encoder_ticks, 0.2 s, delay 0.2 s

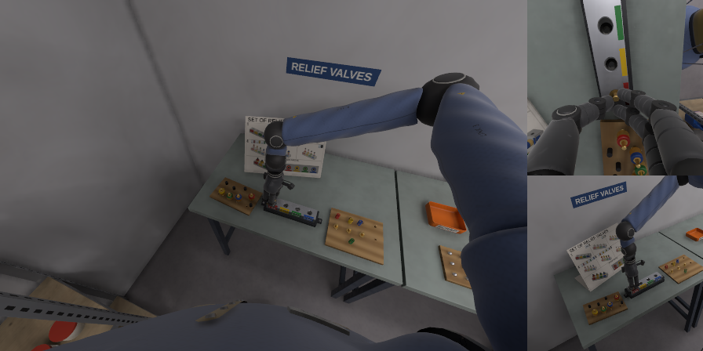R joints 88 18 -112 108 -69 -10 24, 630 21 70, 1 0 -100, -91 42 -1, 1, tips 0 -13 177, 15 13 179, -15 7 178. Torso joints 870. Base. Camera 135 5 831, 63 8 -77, 12 -99 0
3044,2249,773,3272,1262,1938,2318,1,0,-13,177,15,13,179,-15,7,178,870,0,0,2048

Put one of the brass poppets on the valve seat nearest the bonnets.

3045,2249,773,3272,1261,1939,2318,15,0,-19,176,15,18,178,-15,17,178,870,0,0,2048
